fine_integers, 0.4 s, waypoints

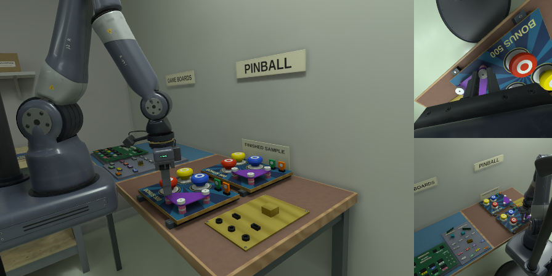R 276 -146 52, 0 1 -100, 40 92 1, 19. Base. Camera 12 -725 312, 56 80 -21, 80 -59 -9
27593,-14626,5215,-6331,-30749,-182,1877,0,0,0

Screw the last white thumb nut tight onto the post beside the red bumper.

27618,-14612,5090,3204,-31258,-30,3377,3,9,1
